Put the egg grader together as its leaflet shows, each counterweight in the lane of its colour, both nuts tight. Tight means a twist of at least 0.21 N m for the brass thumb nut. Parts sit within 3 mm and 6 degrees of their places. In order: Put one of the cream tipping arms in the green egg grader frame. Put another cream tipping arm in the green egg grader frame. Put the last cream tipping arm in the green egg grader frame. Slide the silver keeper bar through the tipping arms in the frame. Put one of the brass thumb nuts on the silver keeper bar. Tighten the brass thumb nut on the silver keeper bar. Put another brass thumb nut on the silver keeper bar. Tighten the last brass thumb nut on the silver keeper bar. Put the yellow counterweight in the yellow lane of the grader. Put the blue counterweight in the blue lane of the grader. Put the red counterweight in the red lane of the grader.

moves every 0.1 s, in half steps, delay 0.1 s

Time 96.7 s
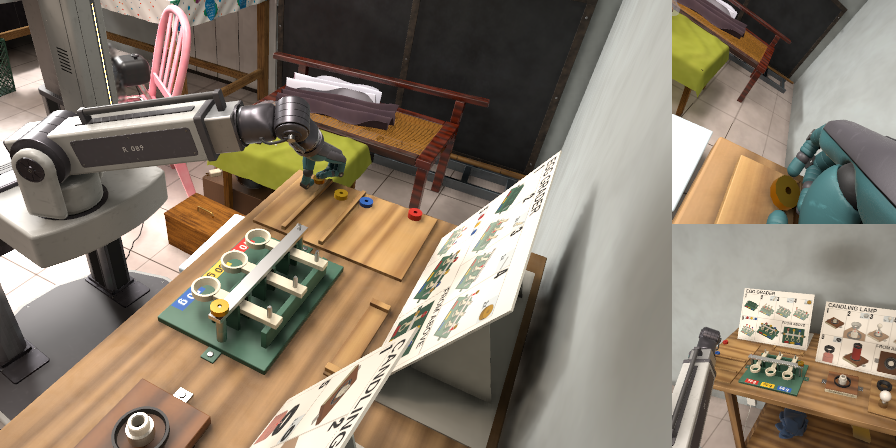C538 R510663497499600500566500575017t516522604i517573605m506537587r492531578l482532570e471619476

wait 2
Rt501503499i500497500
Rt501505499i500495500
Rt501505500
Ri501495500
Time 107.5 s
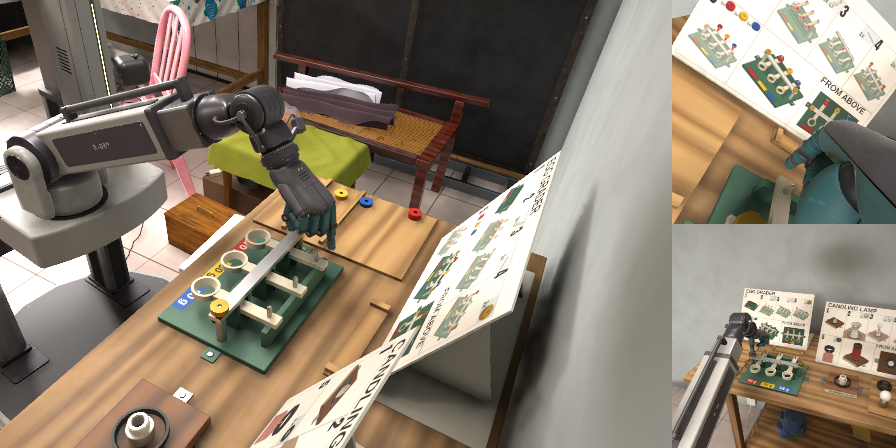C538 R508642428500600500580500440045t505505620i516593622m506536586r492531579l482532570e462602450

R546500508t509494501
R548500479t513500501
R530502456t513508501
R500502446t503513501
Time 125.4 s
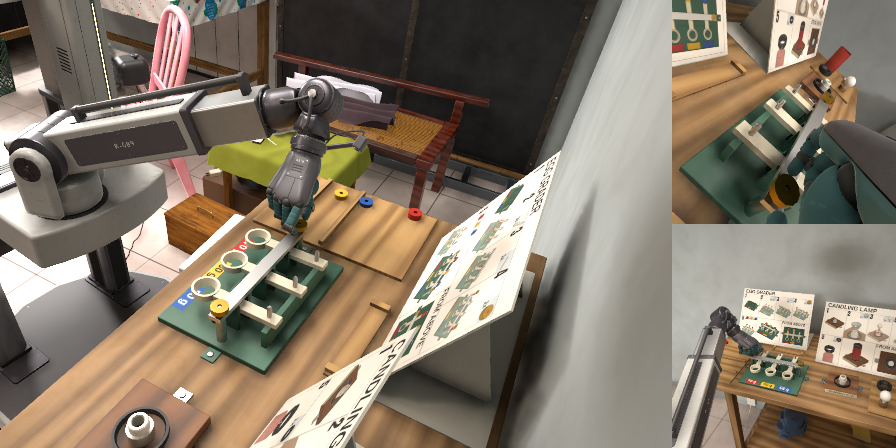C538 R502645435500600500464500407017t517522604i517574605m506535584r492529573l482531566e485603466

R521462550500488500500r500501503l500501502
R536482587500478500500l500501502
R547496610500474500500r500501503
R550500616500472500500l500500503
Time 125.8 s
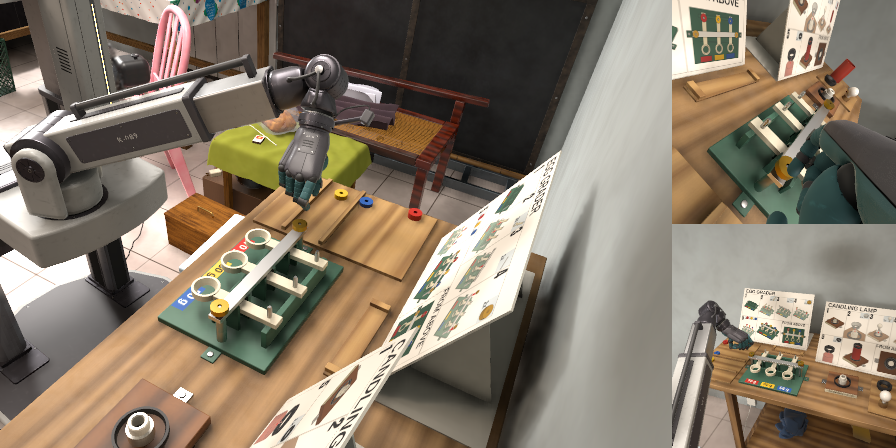C538 R509640450500600499477500403018t516522605i517574605m507536586r492530577l482533568e488599480

R550500616501472502500l500500503
R547502615503472501500
R546516607502474499500
R541536594502476499500
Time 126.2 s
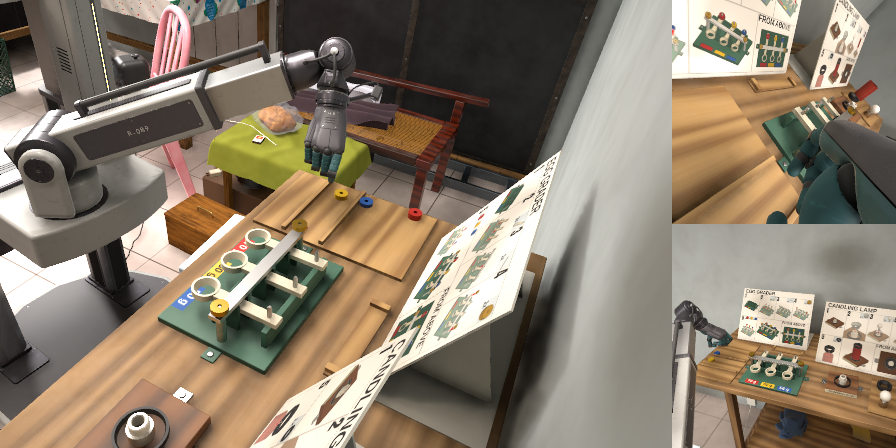C538 R518641475500600499496499400018t516522605i517574605m507536586r492531578l482532570e492600500

R531558567502482499500
R518570540502490499500
R507564519
R502550506502498499500
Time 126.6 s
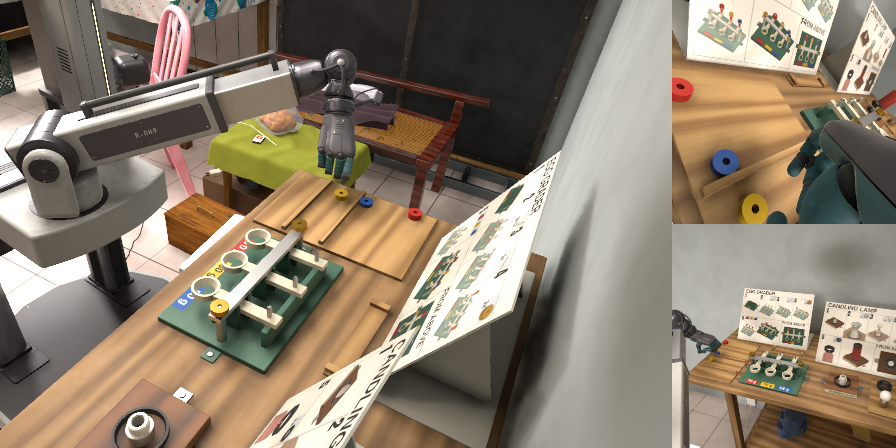C538 R522654485500600499505499400018t516522605i517574605m507536586r492531578l482532570e494610509

R501526497
R500508496
hold
hold
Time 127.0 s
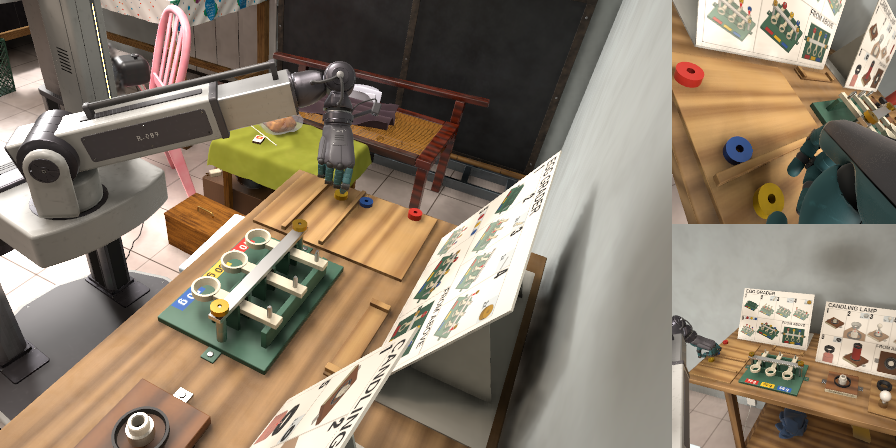C538 R522657485500600500505500400018t516522605i517574605m507536586r492531578l482532570e493613508

R501516497502500499500
R503532497
R501534497
R502526499
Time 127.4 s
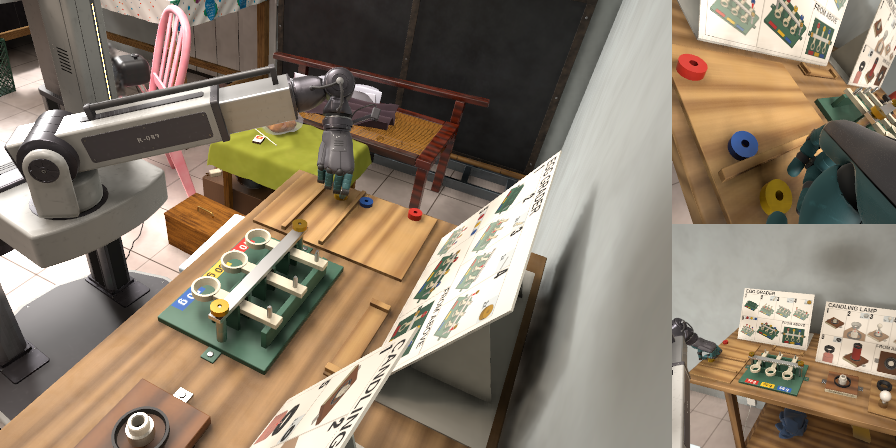C538 R523662485500600500505500400018t516522605i517574605m507536586r492531578l482532570e493617508

R502514499
R501506497
hold
R499502498
Rt501501499i500499500
Rt501505499i500495500
hold
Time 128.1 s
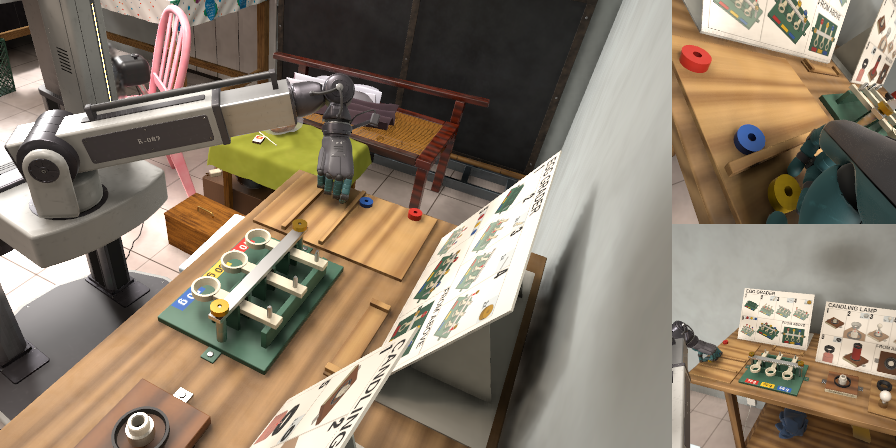C538 R523664485500600500505500400018t517522604i517573605m507536586r492531578l482532570e493619508

Rt500504500
Rt500503500i500496500
Ri500496500
Rt500498500i500500501
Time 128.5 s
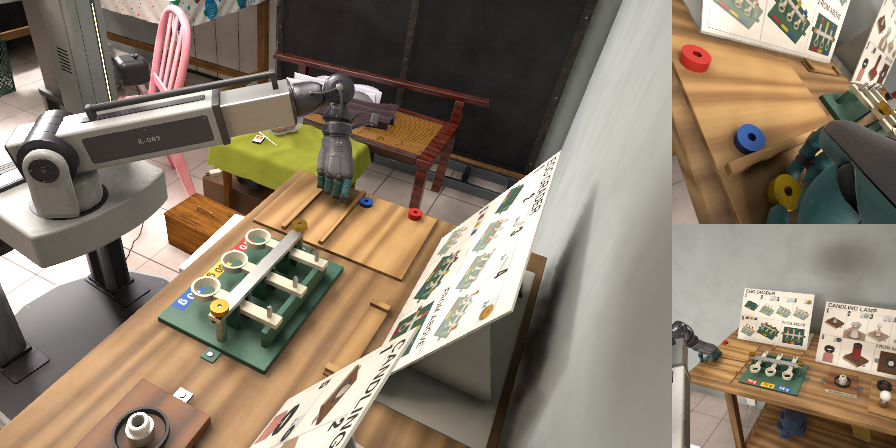C538 R523664485500600500505500400011t517527604i517569605m507536586r492531578l482532570e493619508

Rt500500499i500498499r500500499l501500500
Rt501503498i501496498m500498496r500499496l501499497
Rt500505498i501494497
R501496497i501495498m500498496r500499496l502499496
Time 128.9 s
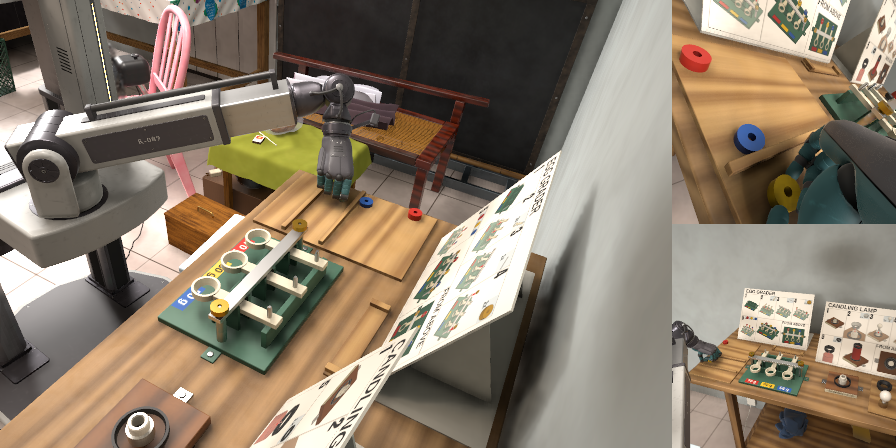C538 R523664485500600500505500400010t517527603i518567604m507535584r492531577l482532569e493619508

R501476497t500506498i501493498m500498496r500499496l502499496
R500452494m500498496r500499496
R497428486m500499496r500499496l501499496
R494416474500502500500t501506498m500499496r500499496l501499496
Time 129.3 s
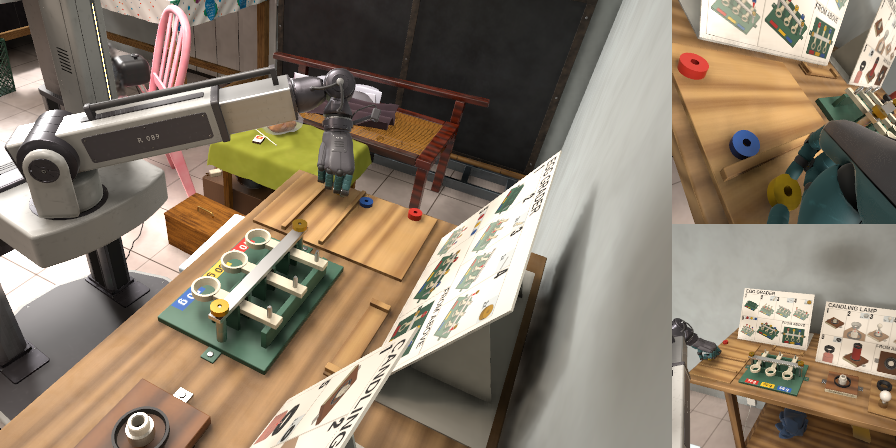C538 R523657485500600500505500400007t517527604i518567604m507533579r492530573l484531564e493611507

R488418453500504500500m500499496r500499496
R483430429500506500500m500499496r500499496l500500497
R476454406500508500500m500499496r500499496
R473476392500510500500
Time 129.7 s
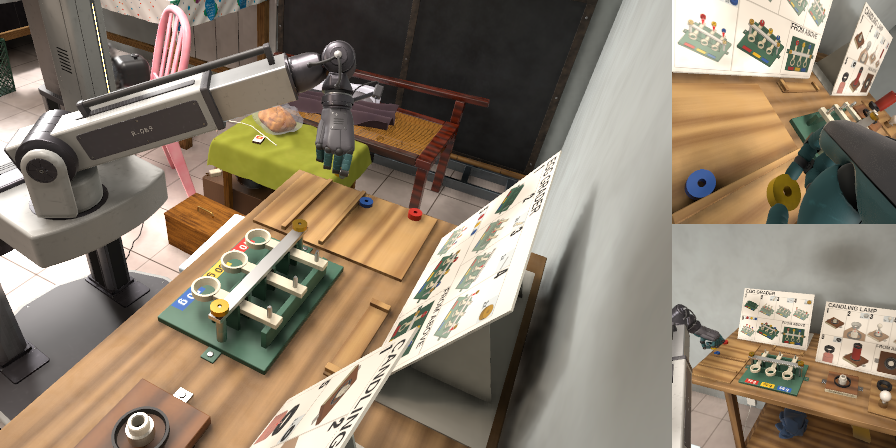C538 R520642474500600501502501400007t517527605i518566604m507532575r492528568l484530560e491599496

R471490382498512501500i501494498m500500497r500500496l500501499
R470496379498512501500
R470500379498510501500
R471502381498510501500t500506497m500501498r499501498l501500499
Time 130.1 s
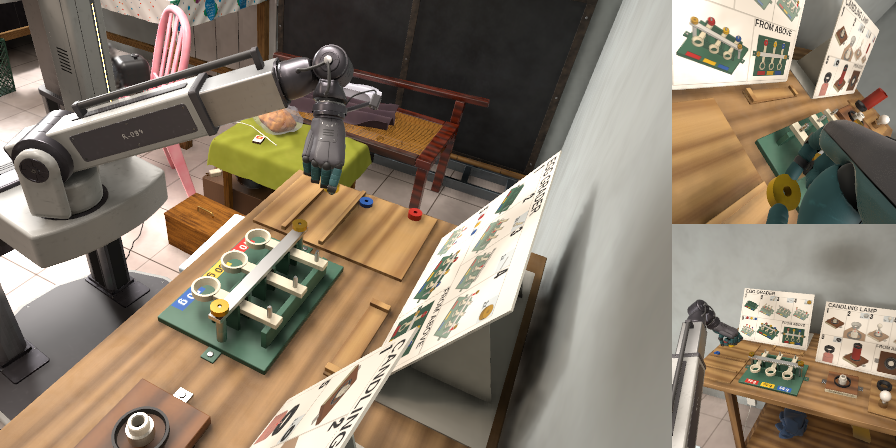C538 R514640450500600501494501400007t517527605i518567605m507532571r492528565l483531558e488598476

R471500381497510499500
R470500379499512498500
R470500379500512500500
R471500381498510501500
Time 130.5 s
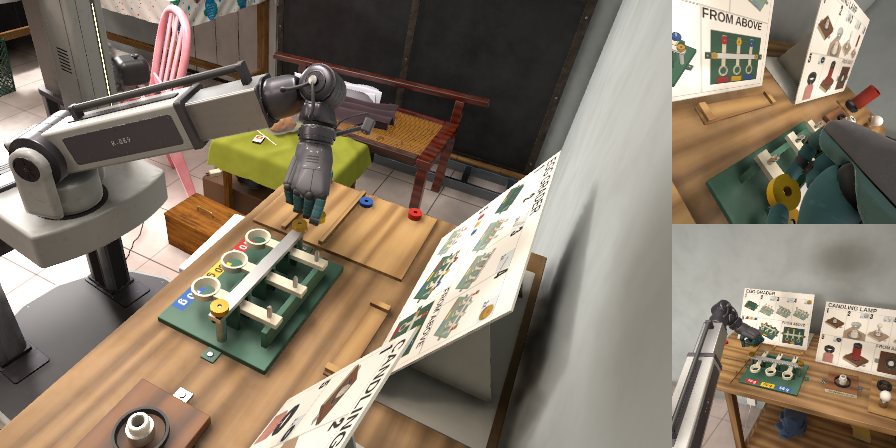C538 R508640425501600501487501401007t517527605i518567605m507533570r492529565l483531556e484598456

R471500387498510501500
R473504399497510499500
R483512429
R492520462
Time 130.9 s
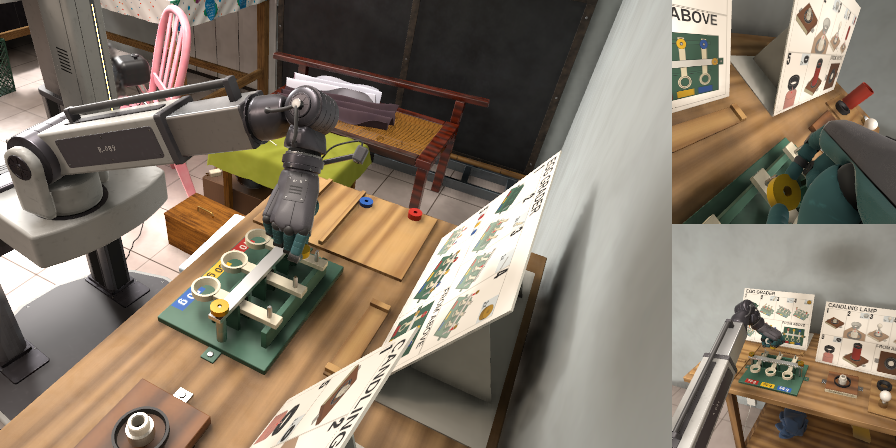C538 R502640403501600501480501402007t517527605i518567605m507533570r492529565l483531556e482599439

R499516487
R500508496
hold
hold
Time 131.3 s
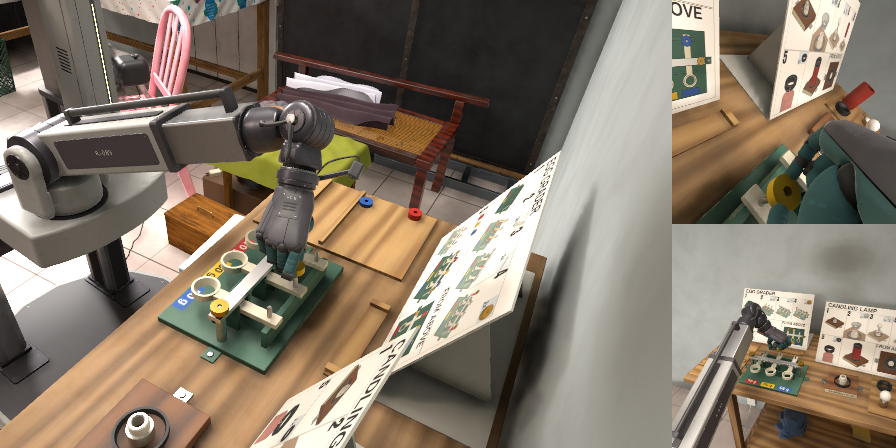C538 R502643401501600500480500402007t517527605i518567605m507533570r492529565l483531556e481601438

R501510497504502500500
R503520497506502500500
R502520495
R501518497502500499500
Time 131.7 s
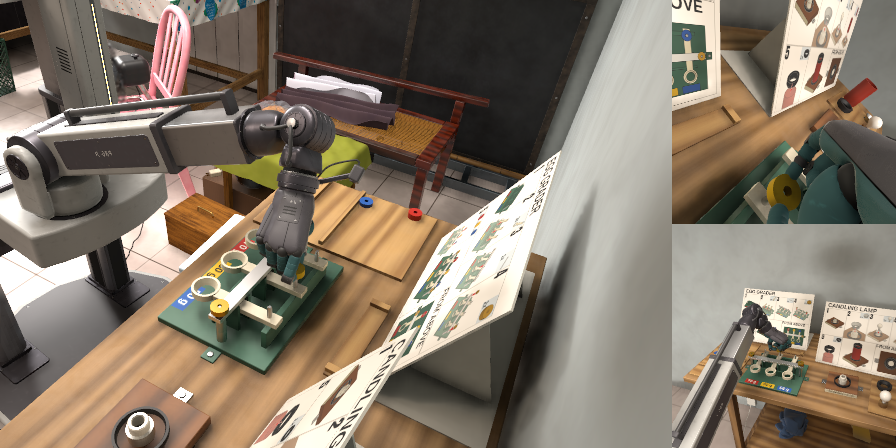C538 R502645401501600503479503402007t517527605i518567605m507533570r492529565l483531556e482603437

R499520498
R499522498
R499520498
R499518498
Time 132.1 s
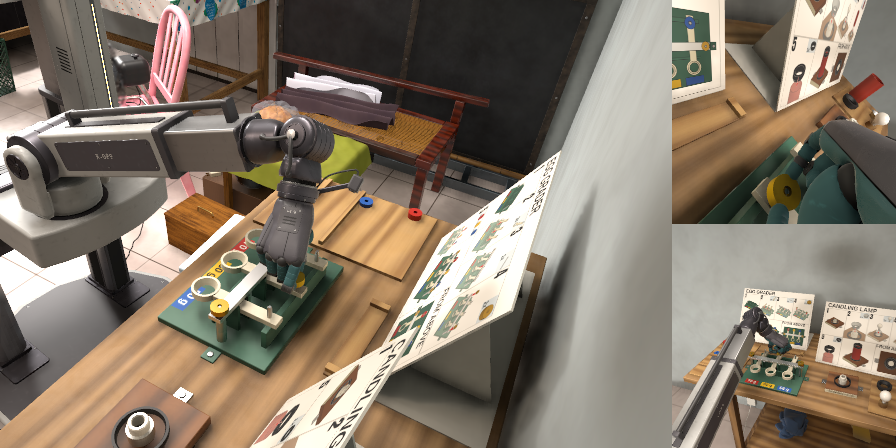C538 R502649400501600503479503402007t517527605i518567605m507533570r492529565l483531556e482606437

hold
hold
hold
Rt500503498i500497499r500500499l500500501
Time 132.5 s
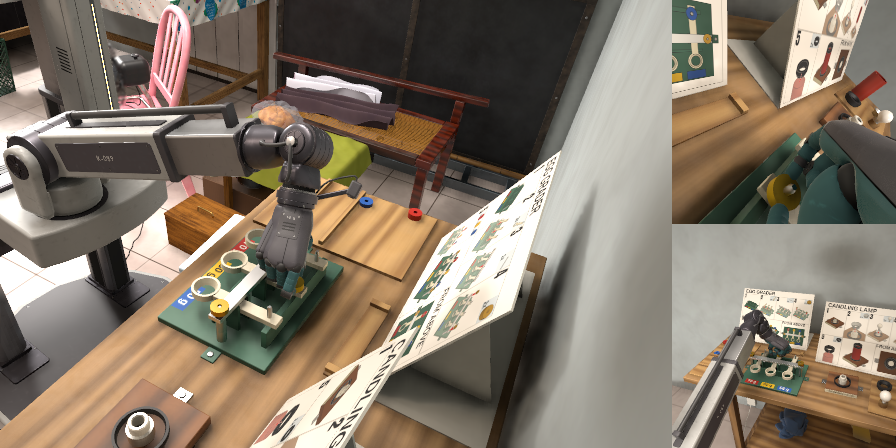C538 R502651400501600503479503402007t517527605i518567605m507533570r492529565l483531556e481608437

Rt500500499i500499500r500500501l500500501
R500502500t500499500i500501500r499500500l501500500
Rr500500499l501500500
Rt500498500i500501499r500500499
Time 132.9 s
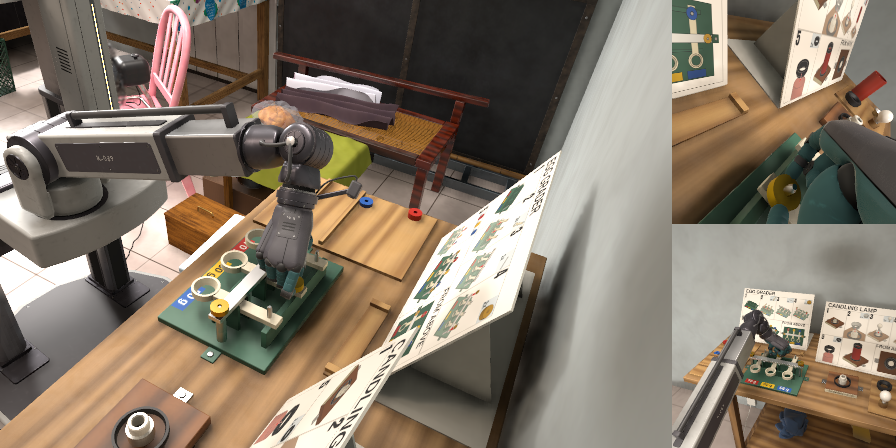C538 R502651401501600503479503402010t517526604i518569605m507533570r492529565l483530556e481608437

R501500497i500501500
Rt500496500i500503500
Rt500498500
Rm500501506r500500503l500501504
Rm500502509r500501506l500500505
Rm500502509l499501510
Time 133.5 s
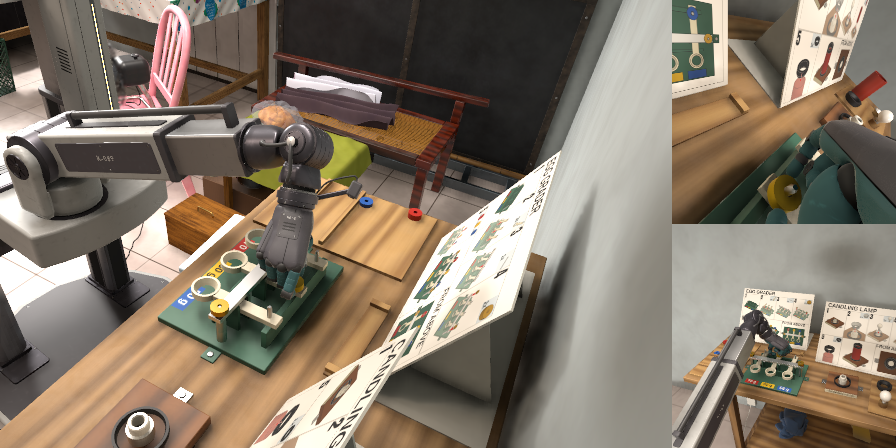C538 R502651401501600503479503402014t517523604i518571605m507533573r492529567l483531558e482608437

Rm499503509l500500506
Rm499502507r499501503
Rm500501506r499501503l500500504
Rm500501502r499501503l500500504
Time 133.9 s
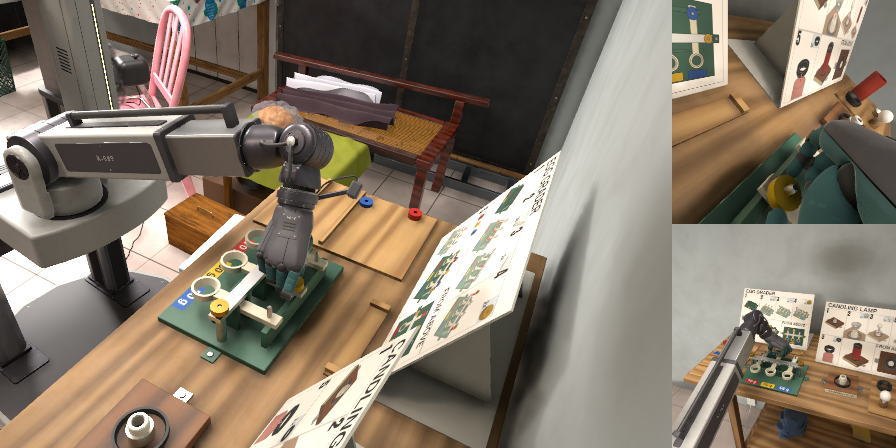C538 R502651401501600503479503402015t517523604i518571605m506536583r492530573l482531565e482608437

R500486500500498500500t499498500i499502500m500501502r500501503
R500460500498498501500m500500502r500501503l501501502
R508444516496482501500m500500502l501501502
R522446545496454501500
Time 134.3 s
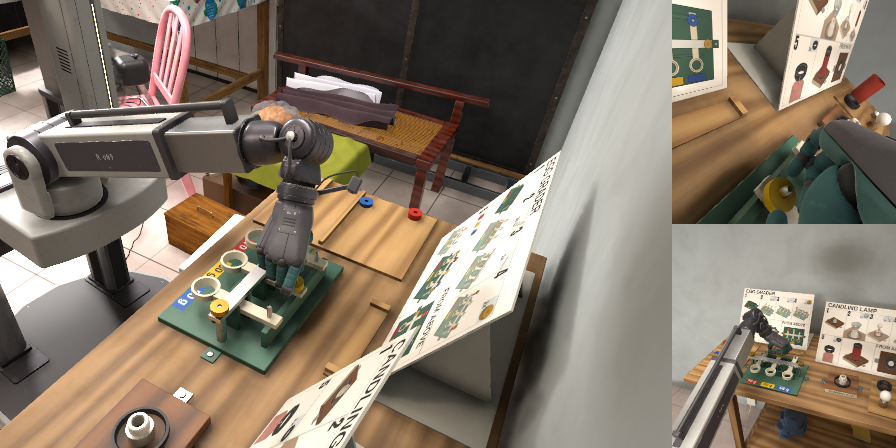C538 R502646401501600502481502402018t517522604i517573605m506536586r492531577l482531569e481602438

R532462571496428501500l500501502
R540482587497414499500
R543496593499408498500
R543500593502406499500
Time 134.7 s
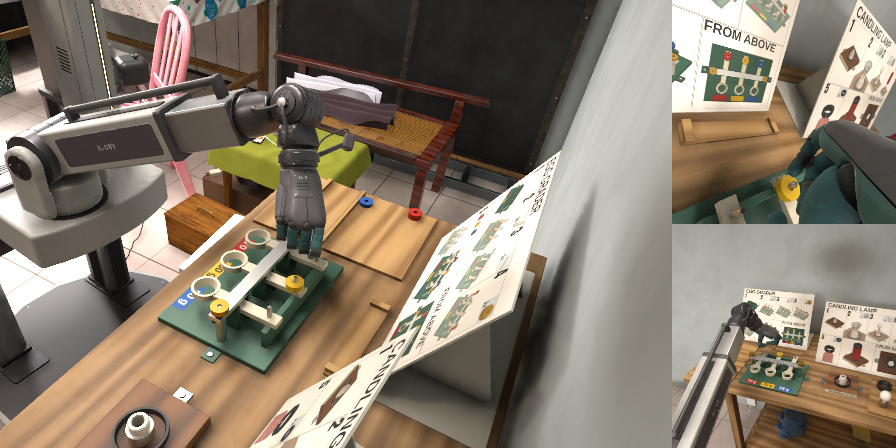C538 R509639416499600500532500405018t516522605i517573605m506536587r491532578l482532570e474599450

R543502593502404499500
R545500592501404497500
R545500592501404497500
R545500594504404499500
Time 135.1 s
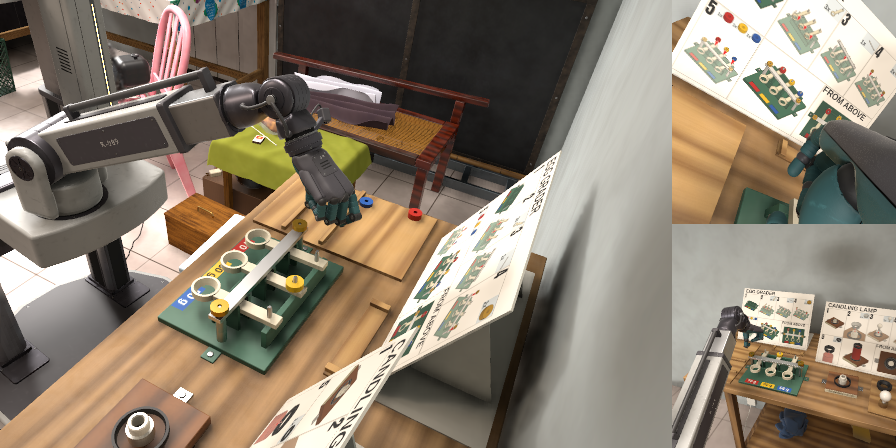C538 R518639436499600499585500447018t516522605i517573605m506536587r491532578l482532570e471599455

R543500595504404499500
R543500593504406499500
R545500592504406499500
R545500592504404499500
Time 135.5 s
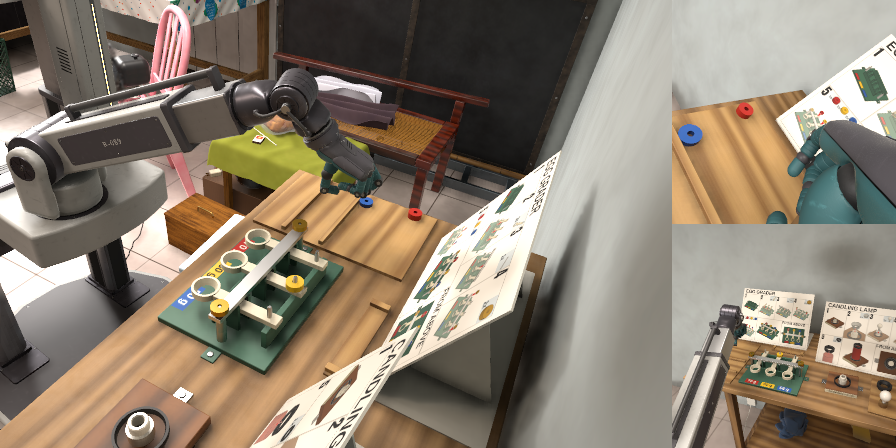C538 R527639456499600499599501511018t516522605i517573605m506536587r491532578l482532570e479599456

R544510590502406499500
R542526587502410499500
R534548570504426500500
R522568545504452500500
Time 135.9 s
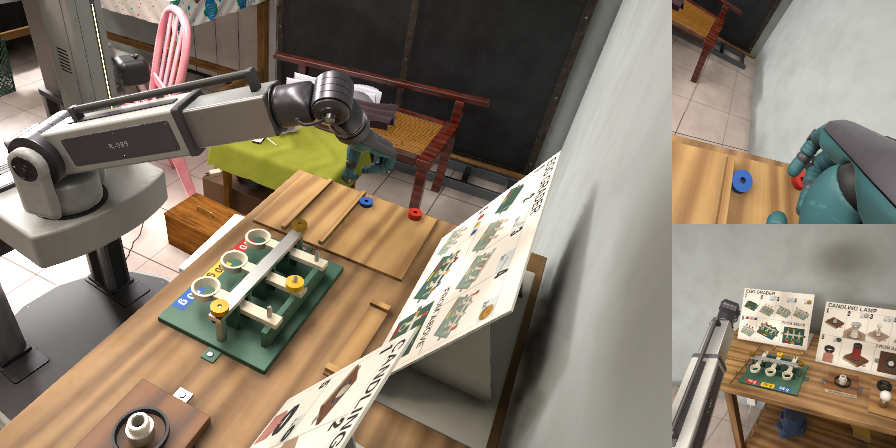C538 R535643475500600499572501570018t516522605i517573605m506536587r491532578l482532570e496602459

R511574522503476501500
R505562509503490501500
R501540502
R499518498
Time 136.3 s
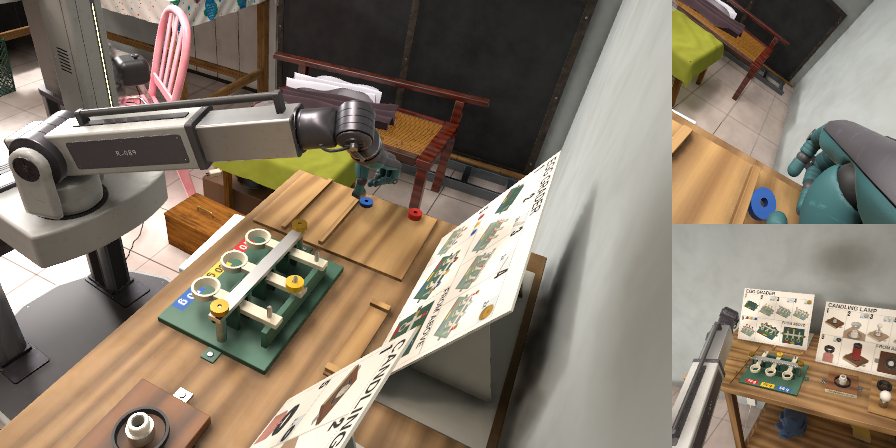C538 R538656480500600500559500581018t516522605i517573605m506536587r491532578l482532570e500613460

hold
hold
hold
R499514498499500498500
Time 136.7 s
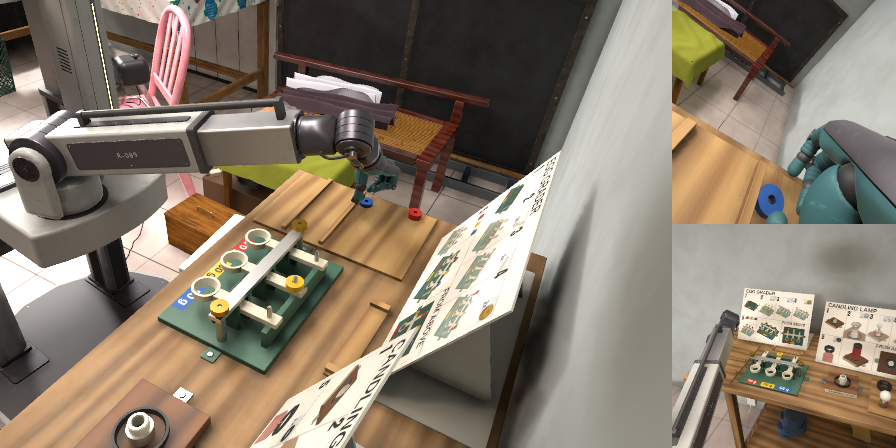C538 R537658480500600500559500581018t516522605i517573605m506536587r491532578l482532570e500613460

R499528498
R499532498
R501526497500498500500
R501516497
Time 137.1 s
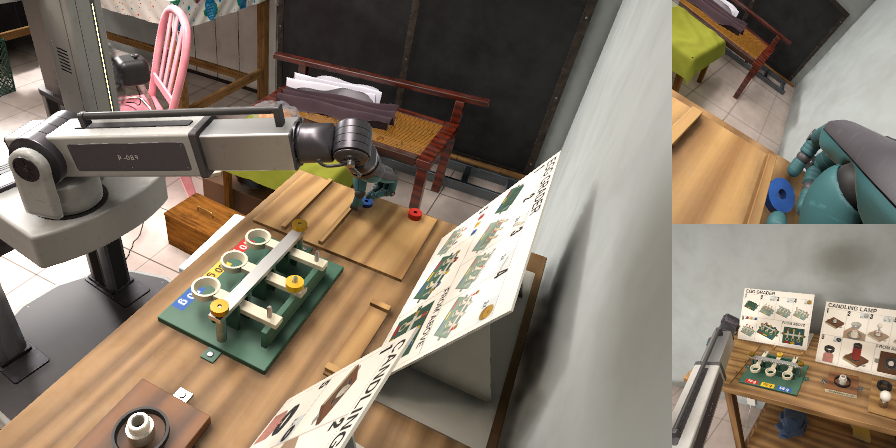C538 R537663480500600500559500581018t516522605i517573605m506536587r491532578l482532570e500618460

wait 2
Rt501501500i500499501
R499500498t501505499i500496500
hold
Ri501495500
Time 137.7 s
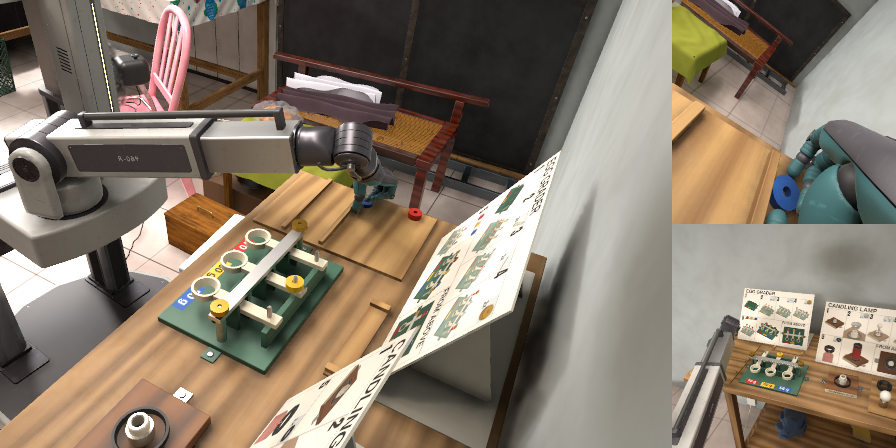C538 R537664480500600500559500581013t517525604i517571605m506536587r491532578l482532570e500619460

Rt500503500i500496500
Ri500496500
Rt500502500i500496500
Rt500499500i500499500
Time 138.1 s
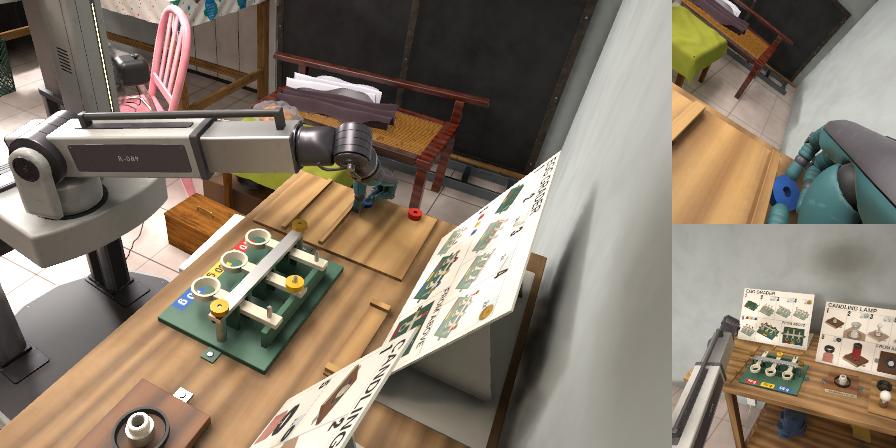C538 R537664480500600500559500581010t517527604i517568605m506536587r491532578l482532570e500619460

Rt500501499i501496499m500499497r500499497l501500498
Rt500504498i501494497m500498496r500499496l502499496
R499496498t500505498m500498496r500499496
R499474496t501507498i501493497m500498496r500499496l502499496
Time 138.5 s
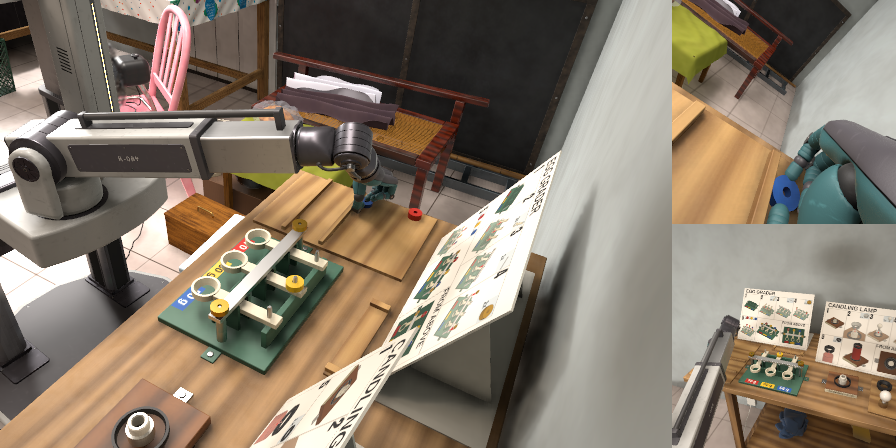C538 R537664480500600500559500581008t517527604i518566604m506535583r492531575l483531567e500619460

R499446496500502500500m500498496r500499496l501499496
R496422489500508500500m500499496r500499496l501499496
R491410476500518500500i501494498m500499496r500499496l501500496
R479414452501536502500m500499496r500499496l501500497
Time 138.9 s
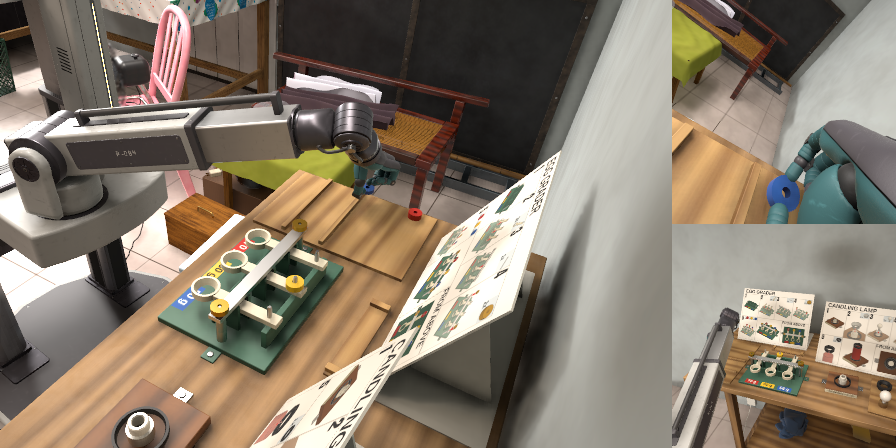C538 R536649477500600500564500577007t518528604i518566604m507533579r492530571l483530562e498606459

R467428431501554502500m500499496r500499496l501500497
R457456412500570500500m500499496r500499496
R453480402500580500500m500499496r500499496l500501498
R451496397500584500500
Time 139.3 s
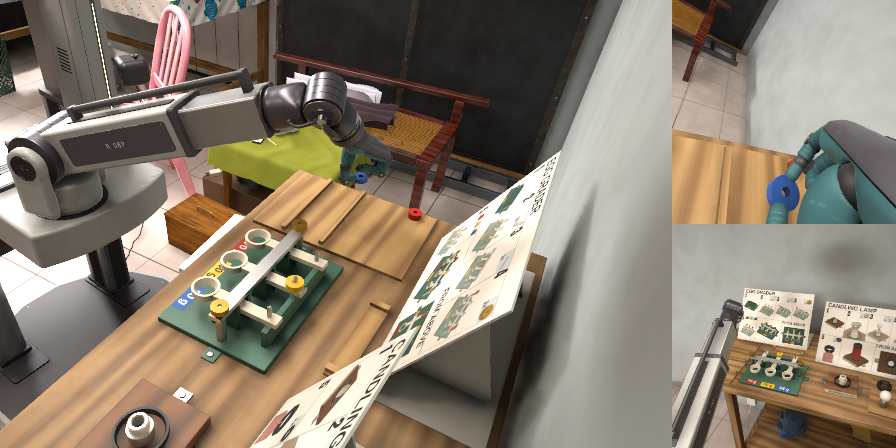C538 R528639461500600500592500540006t518528605i518566605m507532574r492528567l484530558e482598453

R453500396500584500500m500500497r500500497l500501499
R453502396498584501500
R452502394498584501500
R450500395498584501500m500501499r500501497
